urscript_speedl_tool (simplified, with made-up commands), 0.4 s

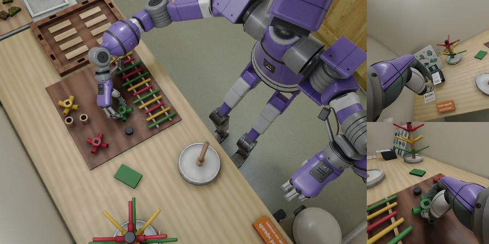R -164 1223 573, 51 84 -20, -36 0 -93, 27, tips 15 24 124, 24 65 125, 6 66 125, -10 41 61. L 319 817 196, 0 100 0, 72 0 70, 14, tips 15 -32 124, 23 -61 125, 6 -61 125, -10 -40 66. Base. Camera 1266, 6 92 40, 100 -6 0

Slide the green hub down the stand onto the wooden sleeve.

right: speedl(in_tool([0.195, 0.030, -0.049, 0.06, 0.00, -0.15]), a=5)
right: rq_move(224)
right: set_thumb([0.000, 0.000, 0.000])
right: set_index([0.000, 0.000, 0.000])
right: set_middle([0.000, 0.000, 0.000])
right: set_ring([0.000, 0.003, -0.010])
left: speedl(in_tool([0.000, 0.000, 0.000, 0.00, 0.00, 0.00]), a=5)
left: rq_move(218)
left: set_thumb([0.000, 0.000, 0.000])
left: set_index([0.000, 0.000, 0.000])
left: set_middle([0.000, 0.000, 0.000])
left: set_ring([0.000, 0.000, 0.000])
set_base([0.000, 0.000, 0.000])
